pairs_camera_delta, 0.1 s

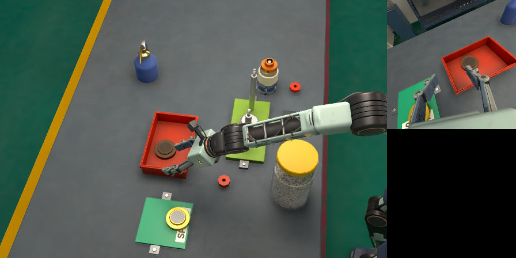R -60 92 1563, -63 23 74, 38 -75 54, 83. Camera 1416, -4 -59 -80

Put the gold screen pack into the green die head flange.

position x=+20 y=+42 z=-24 rotation rx=+0.3 ry=-1.3 rz=-2.2
